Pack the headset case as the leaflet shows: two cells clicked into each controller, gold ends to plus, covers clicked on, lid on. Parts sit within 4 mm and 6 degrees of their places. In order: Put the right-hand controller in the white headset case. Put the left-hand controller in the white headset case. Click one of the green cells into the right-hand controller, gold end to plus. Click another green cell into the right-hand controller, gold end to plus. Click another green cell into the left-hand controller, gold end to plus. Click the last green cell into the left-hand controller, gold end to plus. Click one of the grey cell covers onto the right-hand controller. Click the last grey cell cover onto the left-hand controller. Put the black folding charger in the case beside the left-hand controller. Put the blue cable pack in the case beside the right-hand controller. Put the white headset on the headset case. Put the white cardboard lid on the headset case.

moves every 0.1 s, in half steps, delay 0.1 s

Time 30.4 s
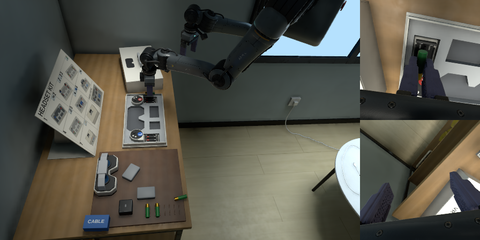C548 R525677527500600500444500417094e613639527 L478711482500600500510500401013e554641438

L501502501501500501500
L500502500
L499502499500500500500
hold
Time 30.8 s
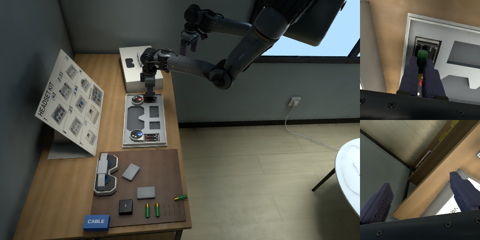C548 R525677527500600500444500417094e613639527 L478711483500600500511500401013e555641439

L500500500
L500510500
L499522501
L499528501
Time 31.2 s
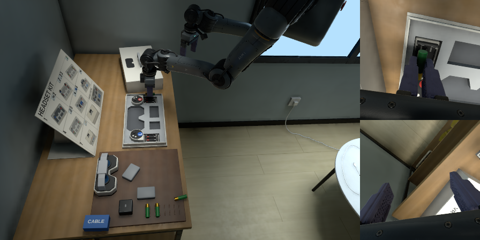C548 R525677527500600500444500417094e613639527 L477714483500600500511500401013e554641439

L500528500
L500522500
L499516499
L499510499
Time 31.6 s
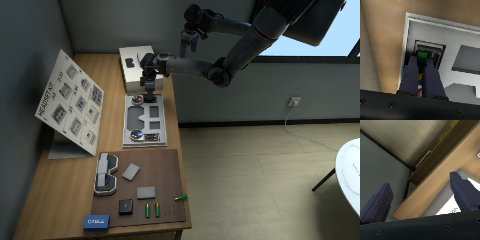C548 R525677527500600500444500417094e613639527 L477719483500600500511500401013e553640441

hold
hold
L500504500500500500510
L500504500500500500505
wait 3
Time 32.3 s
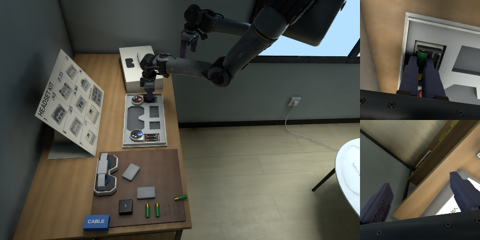C548 R525677527500600500444500417094e613639527 L477719483500600500511500401019e553640441

hold
hold
hold
L501500499
L501492499
